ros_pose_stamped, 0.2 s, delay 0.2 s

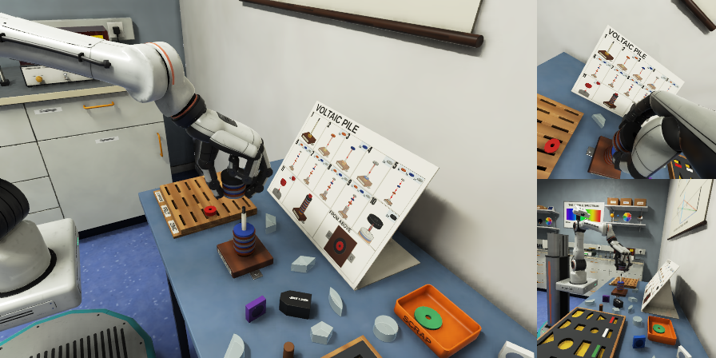R 546 -219 174, 0 0 -100, 98 -17 0, 41, tips 21 33 177, 34 96 178, 9 95 178, -15 61 79, -31 59 72. Camera 326 -806 576, 39 76 -52, 90 -45 2
pose: {position: {x: 0.5463, y: -0.2193, z: 0.1740}, orientation: {x: -0.766, y: -0.643, z: -0.001, w: 0.003}}
gripper: {position: 0.0410}
thumb: {thumb_x: 0.0215, thumb_y: 0.0334, thumb_z: 0.1766}
index: {index_x: 0.0342, index_y: 0.0959, index_z: 0.1780}
middle: {middle_x: 0.0086, middle_y: 0.0954, middle_z: 0.1777}
ring: {ring_x: -0.0147, ring_y: 0.0612, ring_z: 0.0795}
little: {little_x: -0.0311, little_y: 0.0593, little_z: 0.0721}

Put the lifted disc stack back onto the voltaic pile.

pose: {position: {x: 0.5509, y: -0.2524, z: 0.1686}, orientation: {x: -0.777, y: -0.630, z: -0.001, w: -0.001}}
gripper: {position: 0.0262}
thumb: {thumb_x: 0.0233, thumb_y: 0.0536, thumb_z: 0.1717}
index: {index_x: 0.0326, index_y: 0.0847, index_z: 0.1751}
middle: {middle_x: 0.0084, middle_y: 0.0870, middle_z: 0.1746}
ring: {ring_x: -0.0150, ring_y: 0.0617, ring_z: 0.0791}
little: {little_x: -0.0304, little_y: 0.0592, little_z: 0.0721}
